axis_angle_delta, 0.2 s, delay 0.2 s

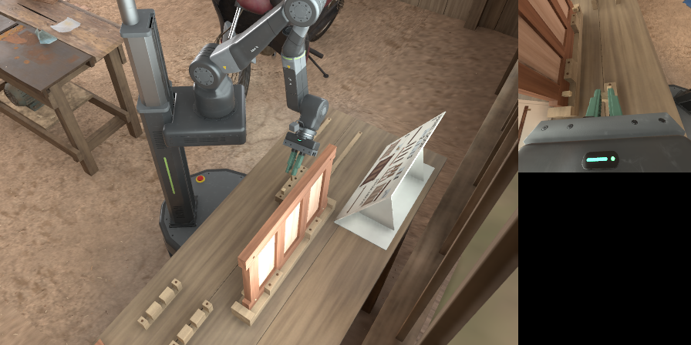R 322 -299 897, -37 -61 -70, -79 60 -11, 12. Base. Camera 193 -1267 2072, 1 63 -77, 100 -4 -1

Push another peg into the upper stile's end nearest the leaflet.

position: 0.6 -1.3 3.9; rotation: -0.63 -0.77 -0.03 17.5; gripper: 0.0
base: 0.0 0.0 0.0
